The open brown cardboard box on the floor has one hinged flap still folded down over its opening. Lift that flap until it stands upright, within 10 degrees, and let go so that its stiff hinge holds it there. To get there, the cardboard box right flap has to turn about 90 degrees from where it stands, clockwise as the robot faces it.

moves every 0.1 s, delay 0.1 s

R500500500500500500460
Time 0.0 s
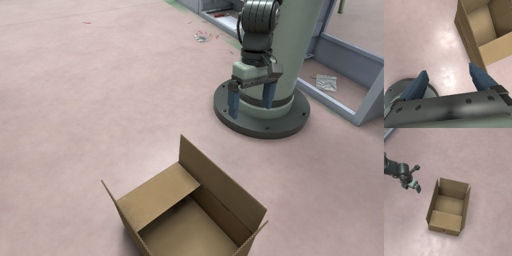C543 R538600373504599484409497459094e543527400

R499500498499501500460
R496501496497503499460
R493502492494506498460
R490503489492509498460
R488504485490512498460
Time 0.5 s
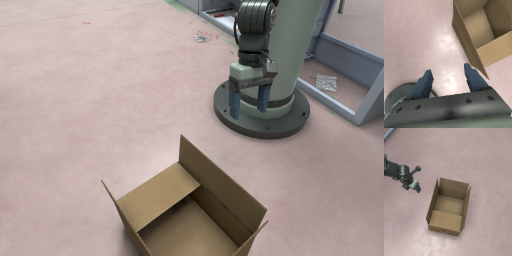C543 R536601371504597478406496465068e541528400

R486505483488514498460
R483505482487515498460
R482505481487515499460
R482505480487515499464
R481506481488515500500
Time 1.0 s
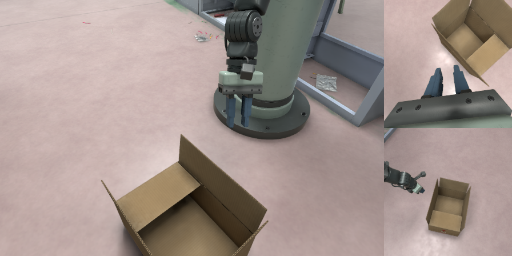C543 R527603361499590457401494491023e537534402

R480506482488516500500
R481506481489516501500
R480506481489517501500
R480505481489516501500
R479506481489517501500
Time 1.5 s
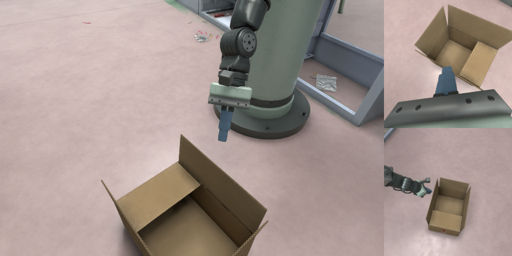C543 R517607352483580442402495521000e535542401

R479507481490517502500
R478507481491517503500
R478507482491518503500
R478508482492519502500
R478509483492519502500
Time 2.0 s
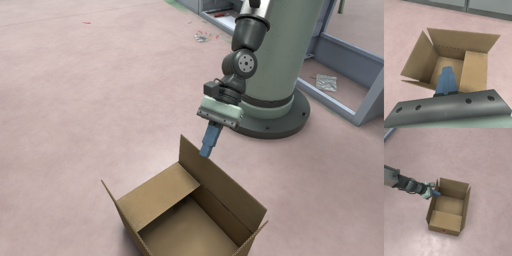C543 R505610342461568438414497551000e535552395

R478509483493518503500
R479510483493518503500
R480511484494518502500
R480511485495519502500
R480512486496519502500
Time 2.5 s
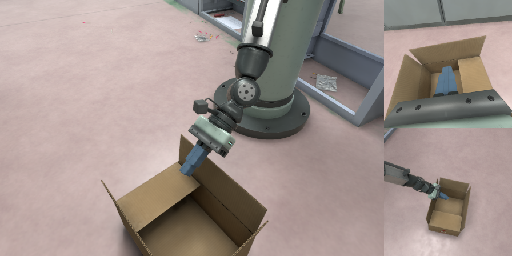C543 R494616334439559447436502577000e536563382

R481514487497520501500
R482515488497520501500
R483516488498520501500
R484517489499519501500
R485519490499520500500
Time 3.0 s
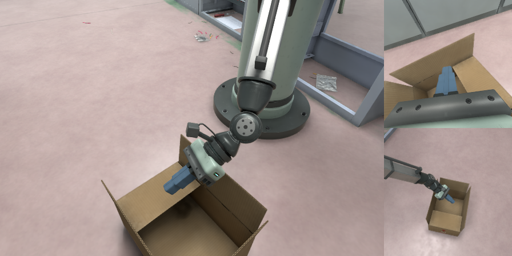C543 R484623327422555470467505594000e535573364

R487520493500520499500
R489522494501520499500
R492522496502519498500
R495521497502517498500
R496519499502515498500
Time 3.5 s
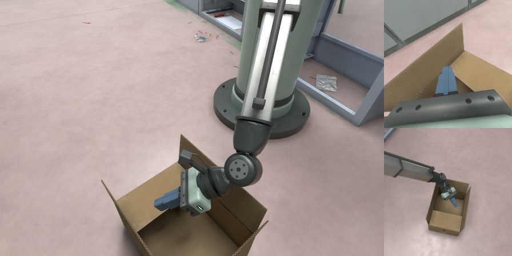C543 R478634324418557499502504600000e532584344

R498517500502514498500
R499513501502511498500
R500509501502507498500
R500506502502504499500
hold
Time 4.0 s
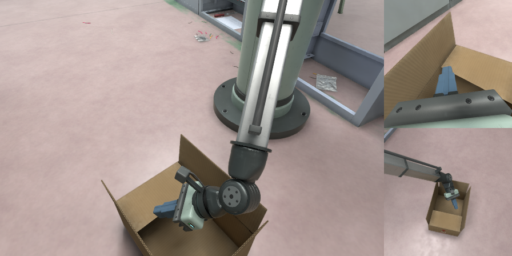C543 R478641324421559517521500598000e529590333

hold
hold
R501507498499501497500
R501516497498502495500
R501526497498502492500
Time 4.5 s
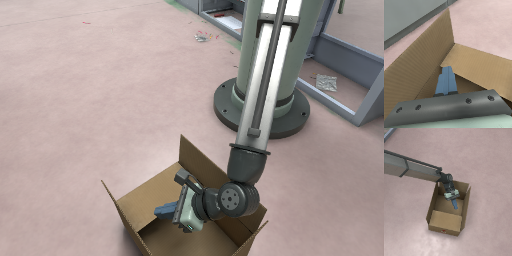C543 R478643324423561518523500597000e528591332

R501534498498502490500
R500539500497503489500
R498538502497503490500
R496533505499501493500
R494526508
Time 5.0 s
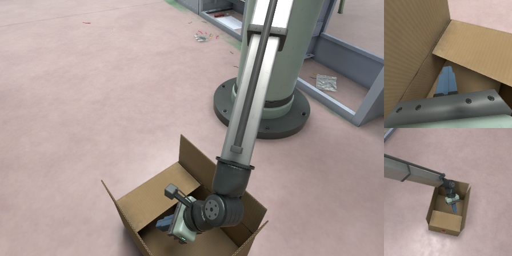C543 R477661324435574518527500596000e522601331

R492519510
R491510510
R493500508
R497491505
R499485502500500502500
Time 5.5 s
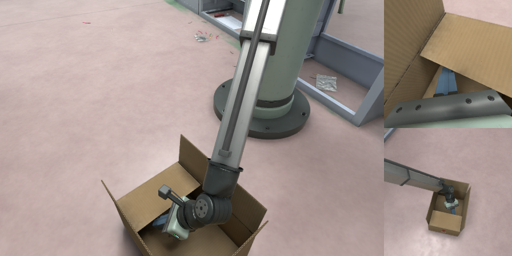C543 R474667329436574518527500596000e518607335

R499482500501499504500
R498478501501499505500
R496474504501499506500
R494470508502498507500
R491469511502498507500
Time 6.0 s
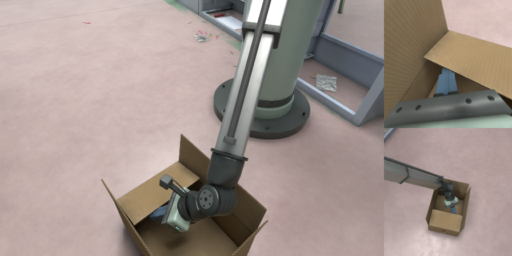C543 R473656330430569518525500597000e519600336

R488468514502499507500
R486471517501499506500
R484475519501499506500
R483479520501499505500
R483484520501499504500
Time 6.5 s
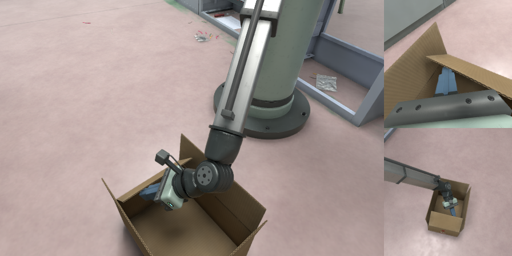C543 R466641338422560518523500597000e518590344

R484488520
R485492518
R486495516500500501500
R489498513
R492499509
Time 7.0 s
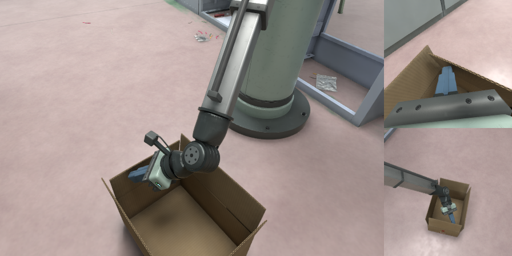C543 R458636348420558518522500598000e513586353

R495500505
hold
hold
hold
R505496498
R509491495500500500540
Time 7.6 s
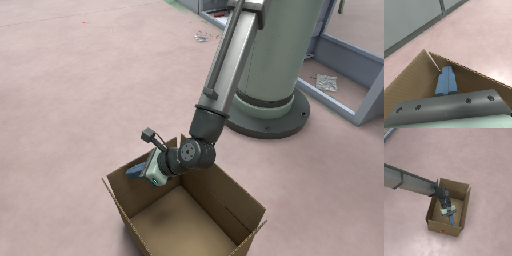C543 R457636350420557518522500598000e511586356

R513484492500500500540
R515479491500500500540
R517473492500500500540
R517470493500500500540
R518465496500500500540
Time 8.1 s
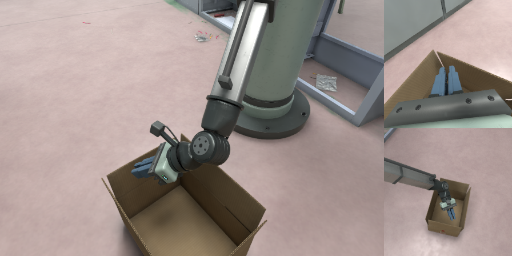C543 R464626346420557518522500598014e517578353

R517463498500500500540
R514464500500500500540
R512467501500500500540
R509473501500500500540
R506480501500500500540
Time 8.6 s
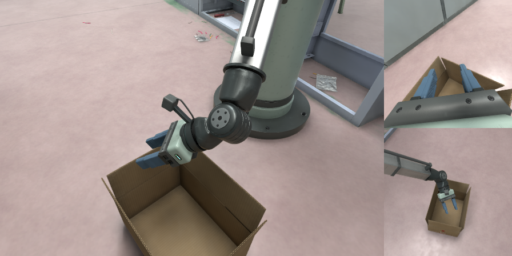C543 R472608345420558518522500598059e525560353

R503490501
hold
hold
hold
hold
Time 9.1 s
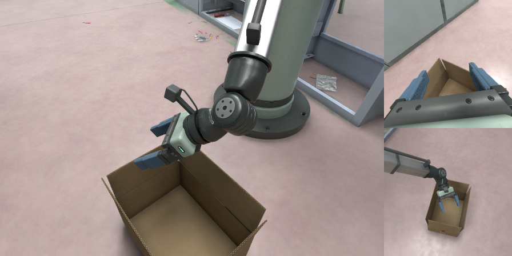C543 R473604345420558518522500598094e526555353

hold
hold
hold
hold
hold
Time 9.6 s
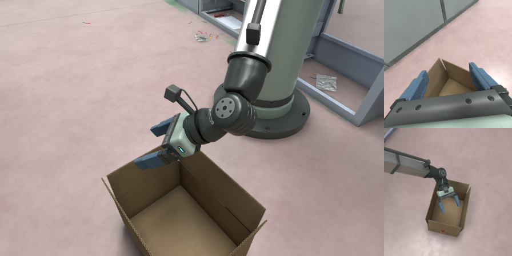C543 R473604345420558518522500598094e526555353

hold
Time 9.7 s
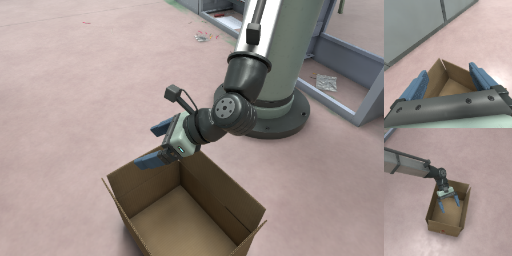C543 R473604345420558518522500598094e526555353

hold
hold
hold
hold
hold
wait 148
done
